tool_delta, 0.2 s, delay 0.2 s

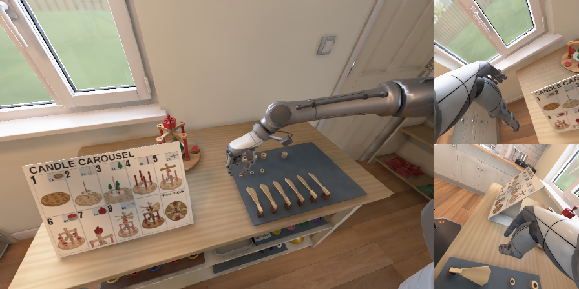R 72 451 370, -4 98 -20, -100 -5 -6, 11, tips 15 31 135, 16 70 136, 7 47 80, -11 44 71. L -539 160 233, 1 100 0, 41 0 -91, 104, tips 9 10 133, 25 -112 135, 6 -113 135, -11 -113 131. Base. Camera 1387, 0 66 75, 100 0 0

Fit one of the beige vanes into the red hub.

R548436554504507485499t500500500i500500500m500500500r500500500 L500500500 B500500500
